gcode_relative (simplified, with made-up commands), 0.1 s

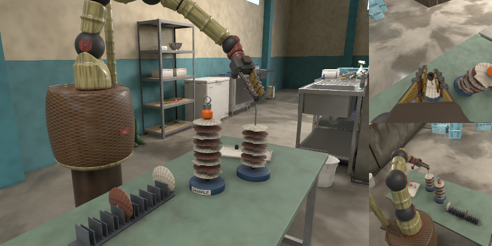R 737 190 351, 55 -44 -71, -65 -76 -2, 18. Base. Camera 986 -879 490, -46 85 -24, 88 47 -2

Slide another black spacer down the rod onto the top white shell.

G91 G1 X-0.7 Y-0.3 Z-6.9 A0.0 B0.0 C0.0 S8.6
